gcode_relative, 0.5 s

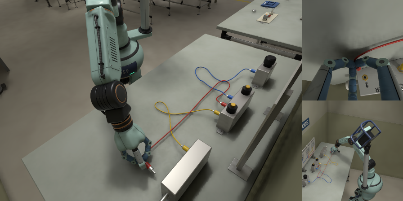R 673 -152 880, 41 10 -91, 46 84 30, 1, tips 0 -1 133, 9 9 133, -9 5 132. Camera 941 -205 1430, -66 26 -71, 42 90 -6

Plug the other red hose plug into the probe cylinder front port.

G91 G1 X-12.7 Y-4.3 Z-10.2 A0.0 B0.0 C0.0 S8.6
M100 (thumb) 0.0 -16.3 3.6
M100 (index) 10.5 6.0 3.6
M100 (middle) -10.4 5.7 3.3
